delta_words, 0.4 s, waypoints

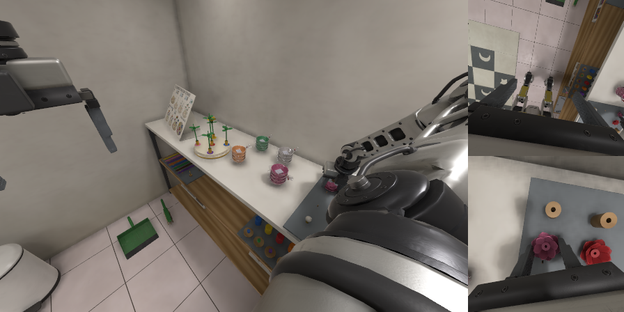R 406 476 463, 8 97 22, 93 0 -36, 47. L -247 131 179, 0 100 0, 71 0 71, 110. Base. Head -45 35. Camera 501, 0 57 82, 100 0 0

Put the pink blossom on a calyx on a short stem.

R left 3 up 17 tipaway 0 close 10
